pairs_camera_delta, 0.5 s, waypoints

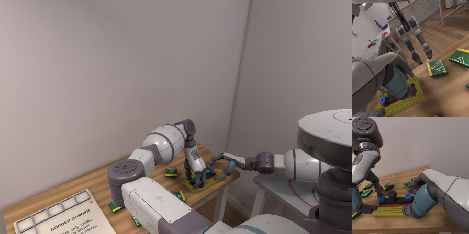R 189 277 1261, -75 64 12, -41 -61 68, 49, tips 27 25 153, 34 94 154, 11 95 154. L 82 301 1181, -3 85 52, -60 -44 67, 33, tips 21 -31 153, 33 -84 154, 9 -85 155. Base. Camera 911, 3 -85 -52

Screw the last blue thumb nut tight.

R: position x=+0 y=+10 z=+5 rotation rx=-0.7 ry=+0.3 rz=-0.7 grip=+1 thumb thumb_x=-6 thumb_y=-2 thumb_z=+0 index index_x=+0 index_y=+0 index_z=+0 middle middle_x=-2 middle_y=-1 middle_z=+1 | L: position x=+19 y=-11 z=+23 rotation rx=-0.4 ry=+0.1 rz=+0.0 grip=-2 thumb thumb_x=-3 thumb_y=-2 thumb_z=+0 index index_x=+0 index_y=+0 index_z=+0 middle middle_x=+0 middle_y=+0 middle_z=-1 | base forward=+0 left=+0 turn_left=+0.0
